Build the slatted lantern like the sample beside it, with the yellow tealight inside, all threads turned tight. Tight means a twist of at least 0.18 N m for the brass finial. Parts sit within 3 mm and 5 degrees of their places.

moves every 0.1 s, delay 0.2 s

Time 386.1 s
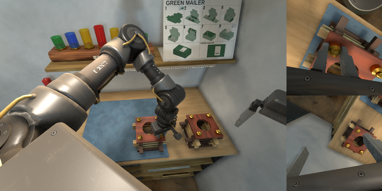C546 R581573285500600500427500568110e610476233 L525648322500600500407500463023e490540354 E532546

L500500500500534500500
L500500500500514500500
hold
hold
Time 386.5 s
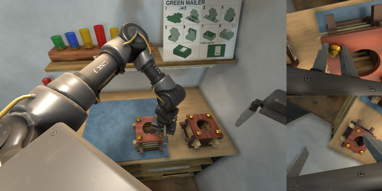C546 R581573285500600500427500568110e610476233 L525648322500600500405500532023e490539354 E532546

hold
L500500500500478500510
L500500500500456500500
L500500500500447500500e497505502
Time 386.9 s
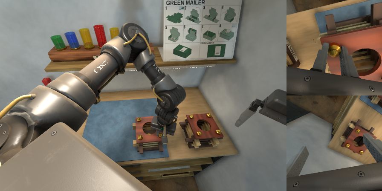C546 R581573285500600500427500568110e610476233 L525648322500600500405500532023e491539353 E532546

L500500500500447500500
L500500500500447500500
L500500500500446500500
L500500499500446500500e499504501
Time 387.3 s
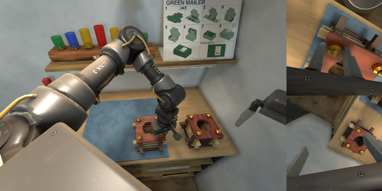C546 R581573285500600500427500568110e610476233 L525648322500600500409500458033e489541354 E532546

L499500500500447500500
L500500500500447500500
L500500500500446500500
L500499500501446500500
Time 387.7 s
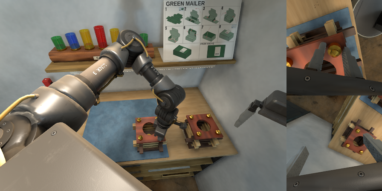C546 R581574285500600500427500568110e610476233 L525649322500600500464500407033e488544355 E532546

L500500500500447500500
Re500501500 L500500499500447500500e498505501
L500500500500446500500
L500500500500447500500
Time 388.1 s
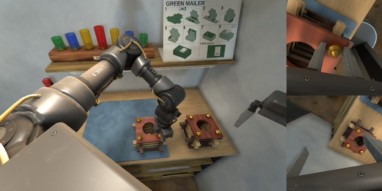C546 R581574285500600500427500568110e610476233 L525649322500600500541500409033e486548356 E532546

L500500500500447500500
L500500500500447500500e499503501
L499500500500447500500
L499499500500446500500
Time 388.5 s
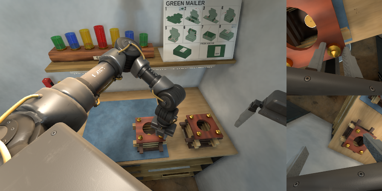C546 R581573285500600500427500568110e610476233 L525648322500600500593500463033e485550357 E532546

L500499499500447500500
L500500499500447500500
L500500500500447500500
L500500500500446500500e501496500
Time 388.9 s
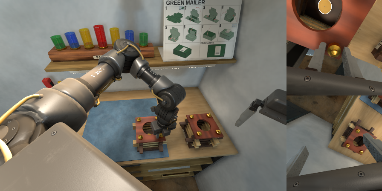C546 R581573285500600500427500568110e610476233 L525647322500600500592500539033e484552357 E532546

L500500500500447500500e504489499
L500500500500447500500
L500500500500447500500
L500500500500446500500
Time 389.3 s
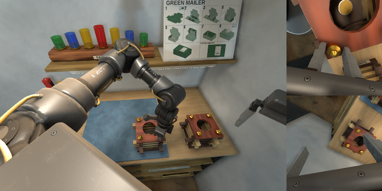C546 R581573285500600500427500568110e610476233 L525648322500600500539500592033e484552357 E532546

L500500500500454500482e500502500
L500500500500491500500
L500499500500531500500
L500500500500553500500
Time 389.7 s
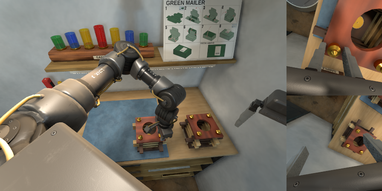C546 R581573285500600500427500568110e610476233 L525648322500600500474500597031e484554357 E532546

L500500500500557500500
L500500500500558500500e504492499
L500500500500558500500
L500500500500557500500
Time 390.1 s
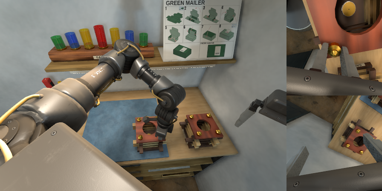C546 R581573285500600500427500568110e610476233 L525648322500600500536500593025e484552357 E532546

L500500500500557500500
L500500500500557500500e506491497
L500500500500558500500
L500500500500558500500
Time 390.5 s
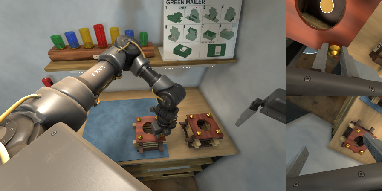C546 R581572285500600500427500568110e610476233 L525647322500600500596500527025e485549357 E532546

L500500500501558500500
L500500500501557500500
L500500500500557500500e505491497
L500500500500558500500
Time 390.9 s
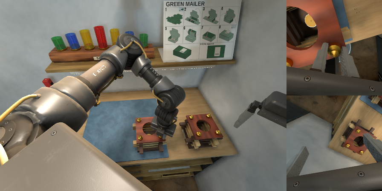C546 R581574285500600500427500568110e610477234 L525649322500600500584500446025e487547356 E532546

L500500500500558500500
L500500500500558500500
L500500500500558500500e505491497
L500500500500558500500
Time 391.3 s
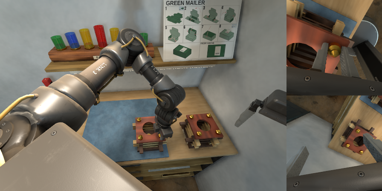C546 R581573285500600500427500568110e610476233 L525648322500600500517500401025e488543355 E532546

L500500500500557500500
L500500500500557500500
L500500500501558500500e502501499
L500500500501558500500
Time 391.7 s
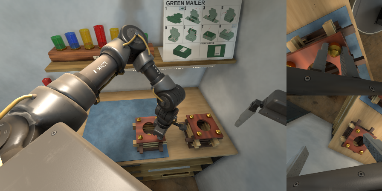C546 R581573285500600500427500568110e610476233 L525648322500600500438500422025e490540354 E532546

L500500500500557500500
L500500500500557500500
L500500500500554500500
L500500500500535500500
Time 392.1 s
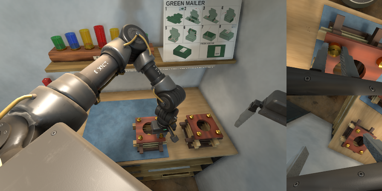C546 R581574285500600500427500568110e610477233 L525649322500600500400500493025e490540354 E532546

L500500500500514500500
hold
hold
L500500500500476500510
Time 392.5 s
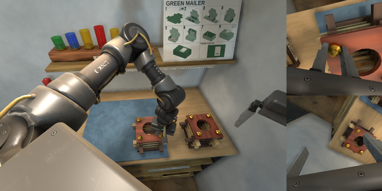C546 R581574285500600500427500568110e610477233 L525649322500600500406500535025e491538353 E532546

L500500500500453500508
L500500500500444500500
L500500500500443500500e497505502
L500500499500442500500
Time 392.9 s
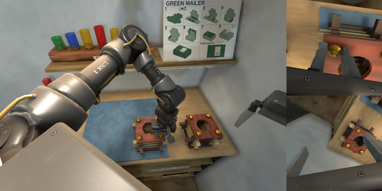C546 R581574285500600500427500568110e610477233 L525648322500600500400500493033e490540354 E532546

L500499499500442500500
L500500500500443500500
L500500500500442500500e497505502
L500500500500443500500
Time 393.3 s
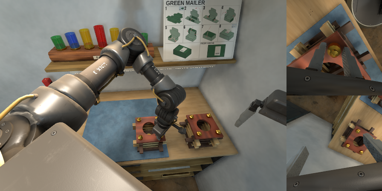C546 R581573285500600500427500568110e610476233 L525648321500600500431500428033e489543355 E532546

L500500500500443500500
L500500500500442500500
L500500500501442500500
Re500501500 L499500500501442500500e498505501
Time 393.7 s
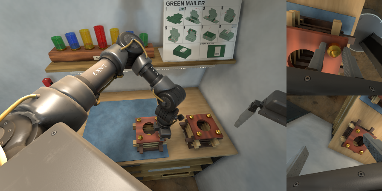C546 R581574285500600500427500568110e610477233 L525649322500600500517500401033e487546356 E532546

L500500500500442500500
L500499500500443500500
L500500499500443500500
L500500499500443500500e498506501
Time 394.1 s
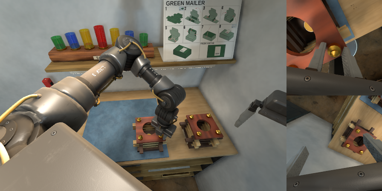C546 R581573285500600500427500568110e610477233 L525648322500600500585500447033e486549356 E532546

L500500500500442500500
L500499500500442500500
L499500500500442500500e499505500
L499500500500442500500
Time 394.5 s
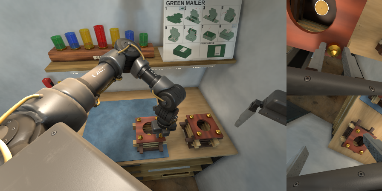C546 R581573285500600500427500568110e610477233 L525648322500600500596500527033e484552357 E532546

L500500500500443500500e502498499
L500500500500443500500e503494499
L501499500500443500500
L500500499500443500500
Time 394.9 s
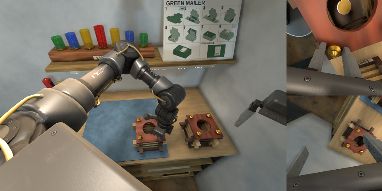C546 R581573285500600500427500568110e610477233 L525648322500600500544500590033e484553357 E532546

L500500500500450500483e498503501
L500500500500486500500
L500499500500527500500
L499500500500548500500
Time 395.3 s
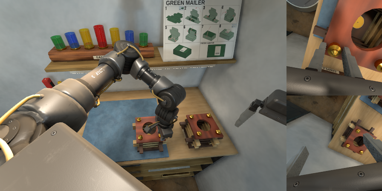C546 R581573285500600500427500568110e610476233 L525648322500600500474500596027e484553357 E532546

L499500500500552500500
L499501500500552500500e504494498
L499501500500552500500
L500500500500551500500
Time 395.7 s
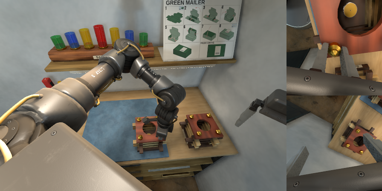C546 R581573285500600500427500568110e610476233 L525648322500600500539500592024e484552357 E532546

L500500500500552500500
L500500500500552500500e503492499
L500500500500552500500
L500500500501552500500
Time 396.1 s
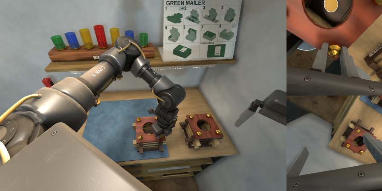C546 R581573285500600500427500568110e610476233 L525648322500600500591500541024e485549357 E532546

L500500500501552500500e503493499
L500500500500552500500
L500500500500551500500
L500500500500544500500e504492498
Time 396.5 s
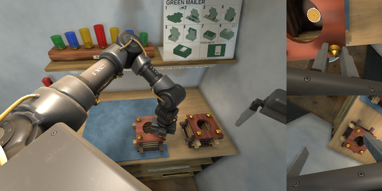C546 R581572285500600500427500568110e610476233 L525647322500600500595500468024e487546356 E532546

L500500500500535500500
L500500500500530500500
L500500500500529500500
L500500500500529500500
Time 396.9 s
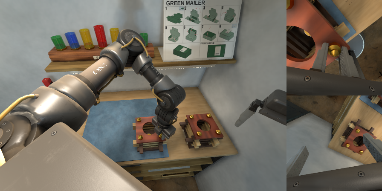C546 R581573285500600500427500568110e610476233 L525648322500600500564500423024e488544355 E532546

L500500500500530500500
L500500500500530500500
L500500500500529500500
L500500500500529500500e503494498
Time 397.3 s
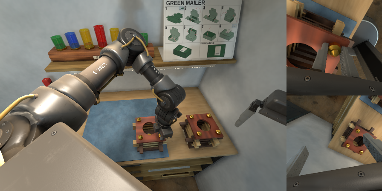C546 R581573285500600500427500568110e610476233 L525648322500600500521500402024e488543355 E532546

L500500500500529500500
L500500500500530500500
L500500500500530500500
L500500500500529500500
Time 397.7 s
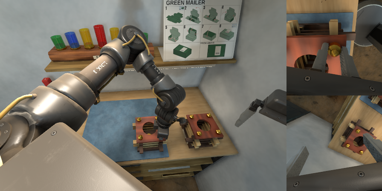C546 R581573285500600500427500568110e610476233 L525648322500600500478500402024e489541354 E532546

L500500500500529500500
L500500500500530500500e506494496
L500500500500530500500e500501500
L500500500500529500500e497506502
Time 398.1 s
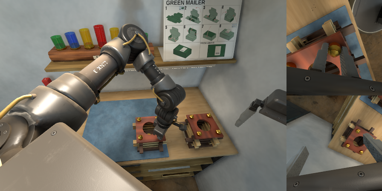C546 R581573285500600500427500568110e610476233 L525648322500600500440500420025e490540354 E532546

L500500500500529500500
L500500500500529500500
L500500500500529500500
L500500500500529500500
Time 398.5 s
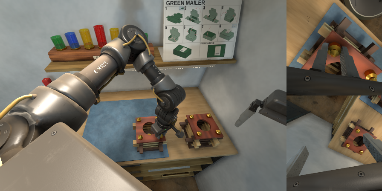C546 R581573285500600500427500568110e610476233 L525648322500600500412500453025e490540354 E532546

L500500500500530500500
L500500500500530500500
L500500500500528500500
L500500500500517500500
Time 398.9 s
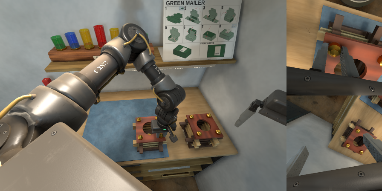C546 R581573285500600500427500568110e610476233 L525648322500600500400500494025e490539354 E532546

L500500500500506500500
hold
hold
L500500500500480500510
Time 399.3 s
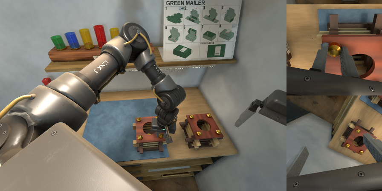C546 R581573285500600500427500568110e610476233 L525648322500600500401500515025e491538353 E532546

L500500500500460500508
L500499500500452500500
L500499499500451500500e497504502
L500500499500451500500
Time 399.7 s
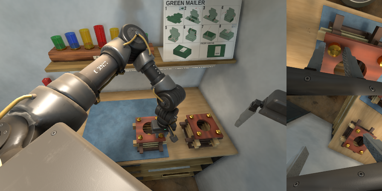C546 R581573285500600500427500568110e610476233 L525648322500600500402500478035e490540354 E532546

L500500500500450500500
L500500500500451500500
L500500500500451500500e497504502
L500500500501451500500
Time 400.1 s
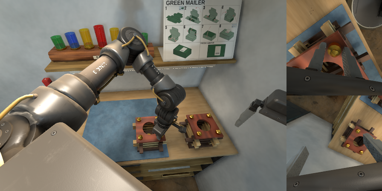C546 R581573285500600500427500568110e610476233 L525648322500600500441500419033e489542355 E532546

L500499500501456500483
L500500499500483500500
L500500500500512500500
L500501500500528500500
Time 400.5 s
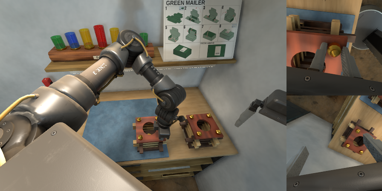C546 R581573285500600500427500568110e610476233 L525648322500600500500500400025e488544355 E532546

L500501500500531500500
L500501500500532500500e502495499
L500501500500531500500
L500501500500531500500
